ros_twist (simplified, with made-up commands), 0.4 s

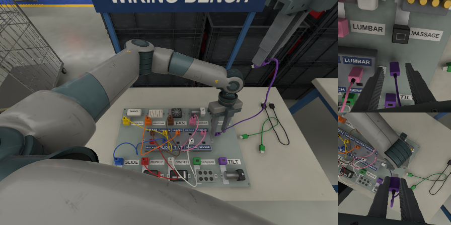R 494 -112 419, 0 1 -100, 66 -75 0, 19. L 460 -112 47, -28 -13 -95, 55 -83 -4, 45. Base. Head 19 57. Camera 122 21 644, 51 17 -84, 32 -95 0

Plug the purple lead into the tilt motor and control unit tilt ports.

right_twist: {linear: {x: 0.000, y: 0.000, z: 0.000}, angular: {x: 0.00, y: 0.00, z: 0.00}}
right_gripper: {position: 0.000}
left_twist: {linear: {x: -0.004, y: -0.001, z: -0.008}, angular: {x: 0.00, y: 0.00, z: 0.00}}
left_gripper: {position: 0.045}
cmd_vel: {linear: {x: 0.000, y: 0.000}, angular: {z: 0.000}}
head: {pan: 0.00, tilt: 0.00}
